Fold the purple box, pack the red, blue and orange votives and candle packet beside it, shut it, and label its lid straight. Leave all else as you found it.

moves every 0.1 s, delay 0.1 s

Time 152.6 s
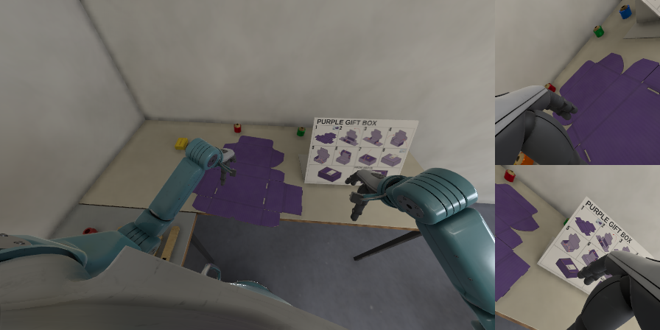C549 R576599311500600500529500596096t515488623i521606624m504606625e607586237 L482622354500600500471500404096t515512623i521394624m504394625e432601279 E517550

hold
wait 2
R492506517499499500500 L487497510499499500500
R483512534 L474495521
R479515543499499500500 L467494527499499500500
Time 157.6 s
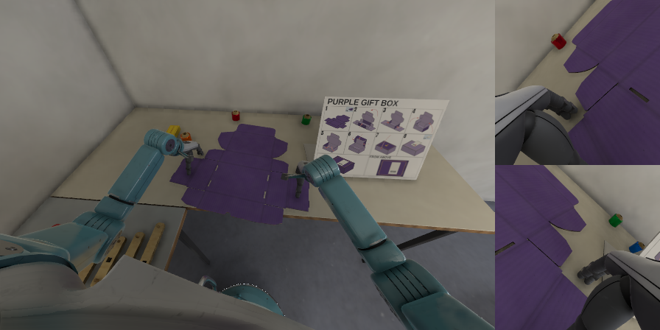C550 R550628342499600496524504597096t515488623i521606624m504609625e578593255 L444628368499600496477496403096t515512623i521394624m504391625e411593280 E517550

R513501485499497500500m500497501 L510501472498497501500m500503501
R520501486499496500500m500497501 L516501469499496501500
R523501487499495500500 L520502468499495500500m500503501
R524501487499495500500 L521502468499495500500
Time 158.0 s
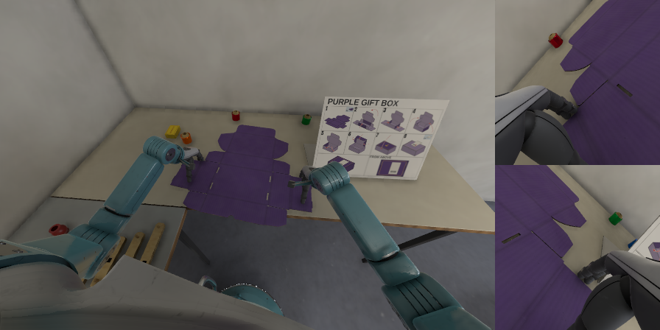C549 R556628337499600496519504598096t515488623i521606624m505607625e585594249 L448628357499600496481496402096t515512623i521394624m504393625e412597272 E517550

R523501487499495500500m500498501 L521502468498495500500m501503501
R523501487499495500500 L521502468498495500500
R522501487499495500500 L521502469498496500500
R520502488 L518502473499497500500m501504501
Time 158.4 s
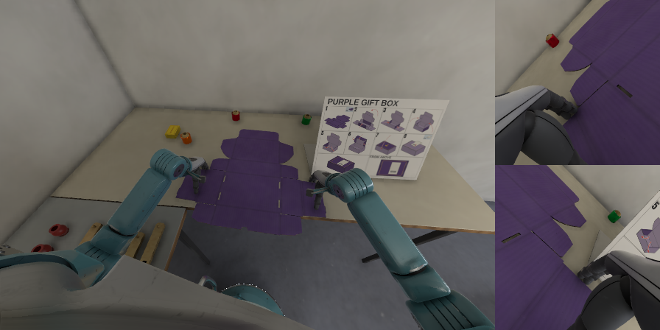C549 R565628331500600496512504599096t515488623i521606624m505607626e593593243 L457628345499600496489496401096t515512623i521394624m504393625e416601264 E517550

R517502488m499497500 L515502479
R515502488499499501500 L514502482498499500500i501501500
R514501489m498497500 L514502484
R509501493 L510502489
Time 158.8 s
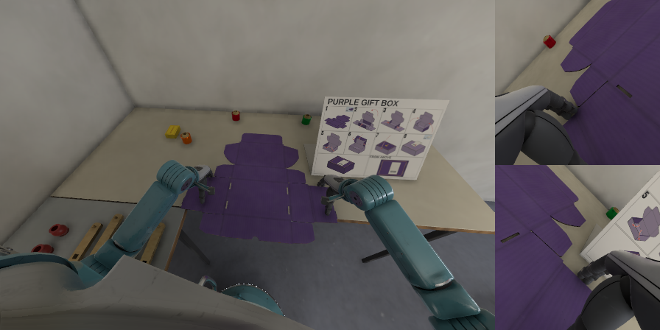C549 R572628326499600496509504600096t515488623i521606624m505606625e598592237 L463628337499600496492496400096t515512623i521395624m504393626e419603259 E517550

L504502495m500503500
Rm499499500
R500501500499500500500
Li500501500
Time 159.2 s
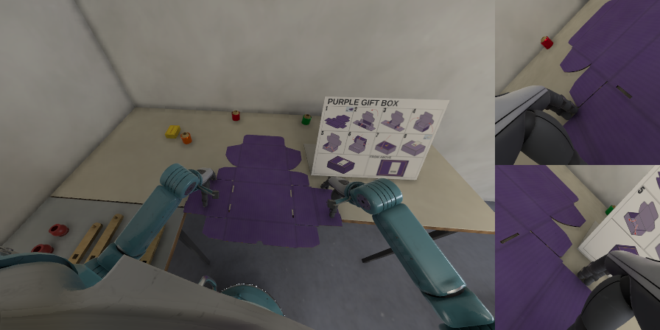C549 R574628325499600496509504600096t515488623i521606624m504606625e598592236 L464628335499600496491496400096t515512623i522395624m504394625e419603259 E517550

R498501495 L497502494
R492501488m500499501 L492502486499499500500
R491495488 L491495485i499502501
R494482497m501499501 L494483495i499503501
R498475507501497500500m501500500 L504478501499504500500i499500500m500501500
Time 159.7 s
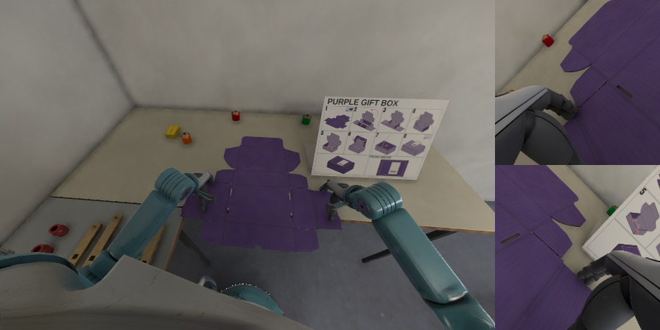C549 R571627321499600495509505600096t515488623i521606624m503605626e599593235 L462627331500600496492496400096t515512623i521396624m504396625e417603256 E517550

R498478511504492501500 L516483498500510500500i500498500m500498500
R498485511506487503500 L524491491500515500500
R498490512508485503500m500501500 L528496489500518500500
R498493513508485503500 L529499490500519499500m500499500
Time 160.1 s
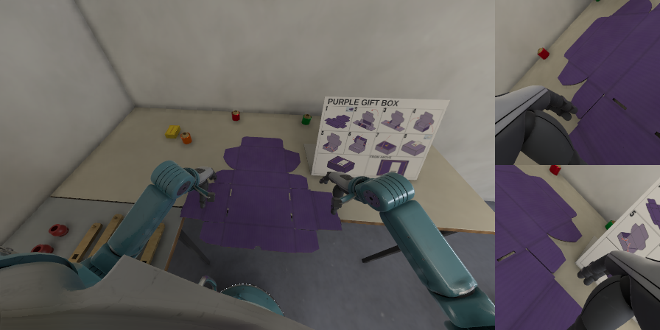C549 R570618326497600501496499600096t515488623i521606624m504606626e602590237 L469620329499600496477496403096t515512623i521394624m504395626e418602261 E517550

R497493514508484504500 L529500490501519499500
R497493514508484504500 L529501489501518499500
R497494514509485503500 L530501489501518499500
R497494514509485503500 L530500489500519499500
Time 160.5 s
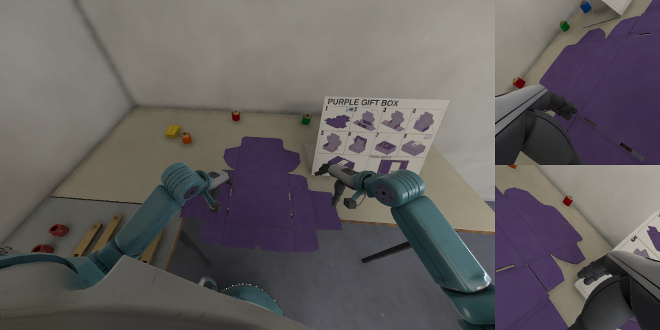C549 R569615332491599512473486595096t515488623i521606624m504606626e604587238 L481620325499600497452497413096t515512623i521394624m504394626e419602264 E517550

R498493514508484503500 L530500489500519499500
R498493513508484504500 L530500490501519499500
R498493514508485504500 L530501489501519499500
R498494514508485503500 L529501489500519499500
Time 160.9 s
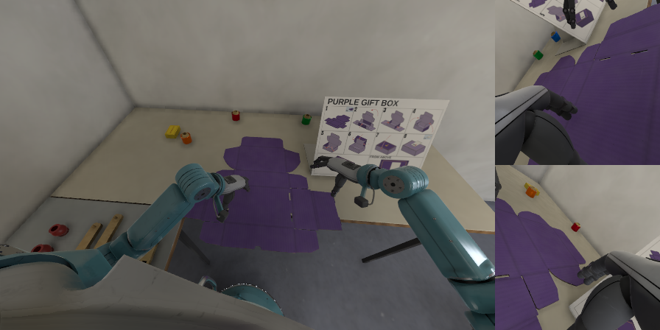C549 R567613338482596520454473585096t515488623i521606624m504606626e606584241 L494621320499600499429498429096t515512623i521394624m504394626e423602269 E517550

R497494514508485503500 L529500489500519499500
R497494514509484503500 L529500490501518499500
R498493514509484503500 L530500490501518499500
R498494511507488503500 L523500492500515499500
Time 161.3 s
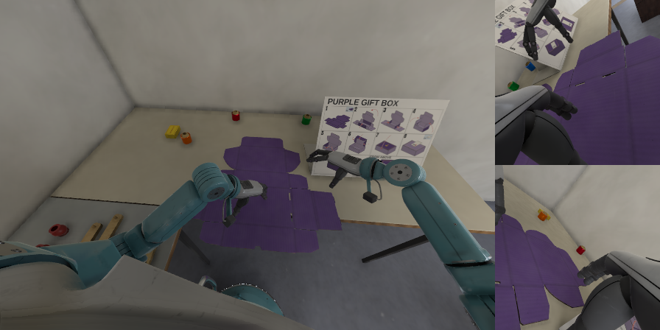C550 R566610344474593526440463571096t515488623i521606624m504606626e605583246 L505621316499600500414499448096t515512623i521394624m504394626e427602273 E517550

R499497506 L511500496
hold
L500500499
hold
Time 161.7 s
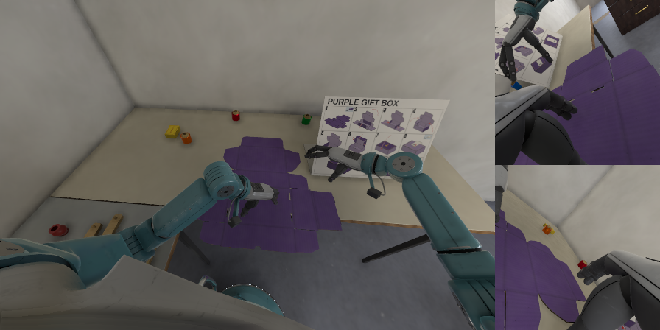C549 R565608347468590529434457562096t515488623i521606624m504606626e603582250 L511621314500600500408500460096t515512623i521394624m504394626e430602276 E517550

hold
hold
R498504502501499501500t500505501i500495501m500494499 L499504501
R496507504502498502500t500510501i500489501m500489499 L498509501
R494509505502498502500t500512501i500488501m500489500 L498511502
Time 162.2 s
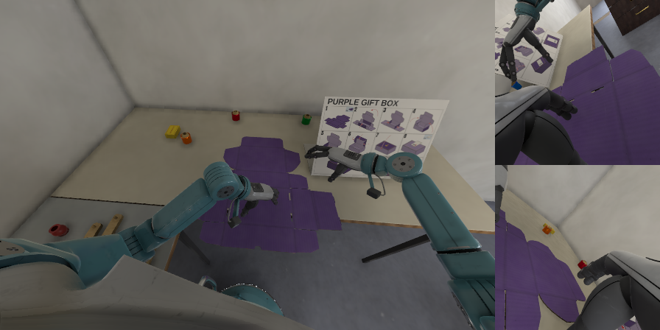C549 R565610347467590529434456561096t515490624i521603625m504603625e601583251 L511622314500600500408500460096t515512623i521394624m504394626e429602276 E517550

R494509504502498503500t500513500i500488500m500488500 L498510502
R495509504503498503500t500506500i500497500m500497500 L498510502
R496509504503498503500t500510501i500494501m500495500 L498511501
R495510504502498502500t500503500i500498500 L498511501
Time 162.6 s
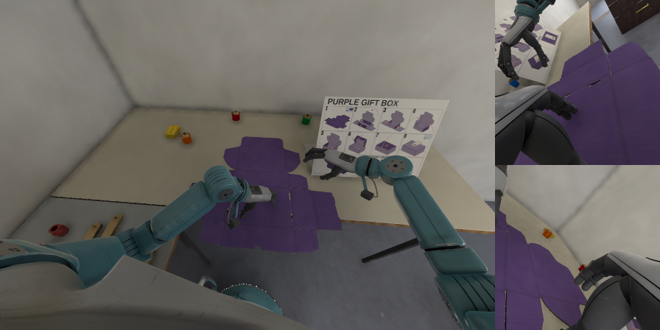C549 R562613349463587531434451557073t515504624i521591626m504592625e598584252 L510626315500600500408500460096t515512623i521394624m504394626e428602274 E517550

R495510503502498502500t500504500i500496500m500495500 L498510501501500500500
R496510503502499502500m500495500 L499506500504500500500
R497511502501499502500t500504500i500498500m500498500 L499505498508500500500m499499500
R496511502501499501500t501519498i500489499m500494499 L499504498510500500500
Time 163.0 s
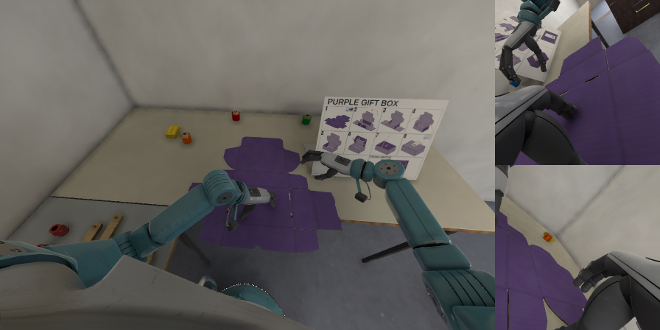C549 R561617351459585533434448554064t515508625i521587626m504587625e594586254 L510629315501600504408503460096t515512623i521394624m505394625e426602272 E517550

R496511501501499501500t500501500i500499500m500499500 L499504497510500500500
R496510500501500501500t500495500 L499504497510500500500
R493509501501500501500i500505500 L499504498510500500500
R485507502
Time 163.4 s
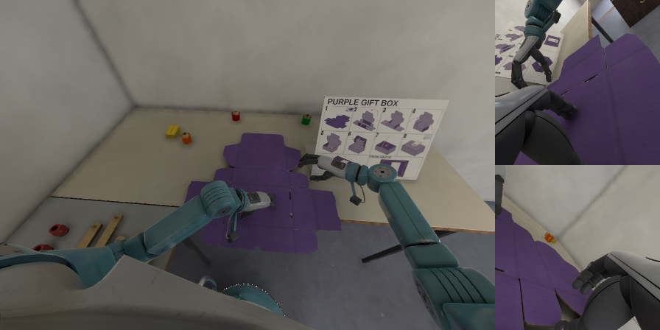C549 R559622351458584534435446553059t515511625i521585626m504585625e591587255 L509629315501598519408509461096t515513623i521394624m504394625e424603267 E517550

R479505502
R484503501 Lt501499500
Rt500501500 L499503500
Lt501498501
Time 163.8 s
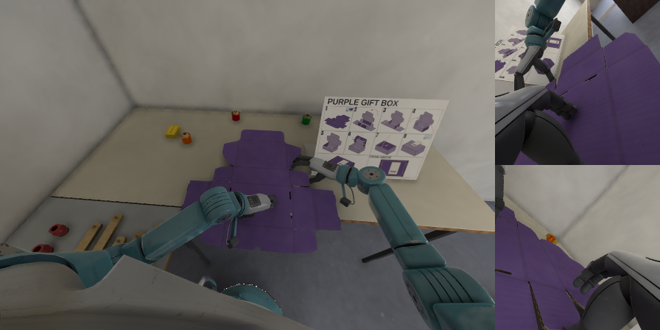C549 R553623351458584534435446552064t514506624i521586625m504585625e589588255 L509629315501598522408510461096t515513623i521394624m504394625e424603267 E517550

hold
Rt502503500
R498500500
R496497500501499502500t503503500 L499504501497500499500t502497501
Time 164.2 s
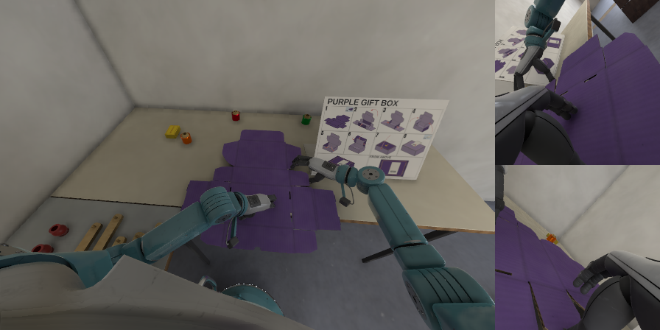C549 R553623351458584534434446552064t513507624i521586625m504585625e589588255 L509629314501598522408510461096t515513623i521394624m503393625e424603266 E517550

R495493500502499503500t503503500 L499504502493500500500m501500500
R494490500503499504500t504504501 L499504503490500501500
R493490499503499504500e501502497 L500505503489500501500
R492490499503500505500e501502497 L500505503489500500500m501500501
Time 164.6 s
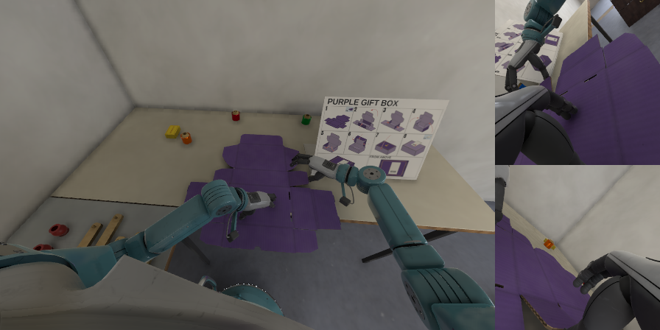C549 R550619351453581536436441549062t515508624i521586625m504585625e589589254 L509629315500599510408504460096t515513623i521394624m504393625e426602271 E517550

R493489499503500505500 L499505503489500500500
R488485499505499507500 Lt502496501
R481481500507498509500 L499506500497500501500m500500501
R473484501505498507500t501501500
